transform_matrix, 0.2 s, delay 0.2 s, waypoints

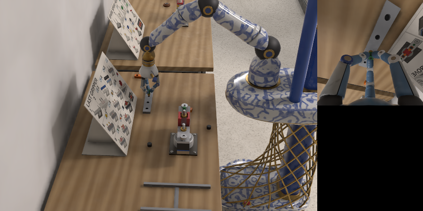R 598 -7 908, 1 -1 -100, 99 -12 1, 8, tips 0 -10 146, 12 7 146, -11 6 146. Base. Camera 408 1770 2142, 7 -80 -60, -100 -7 -2
matrix: 0.116 0.993 0.007 0.598 0.993 -0.116 -0.010 -0.007 -0.009 0.008 -1.000 0.908; gripper: 0.008; thumb: 0.000 -0.010 0.146; index: 0.012 0.007 0.146; middle: -0.011 0.006 0.146
base: 0.000 0.000 0.000

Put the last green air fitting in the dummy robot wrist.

matrix: 0.121 0.993 0.005 0.567 0.993 -0.121 -0.010 0.063 -0.009 0.006 -1.000 0.949; gripper: 0.000; thumb: 0.000 0.004 0.138; index: -0.006 -0.003 0.134; middle: 0.007 -0.004 0.134
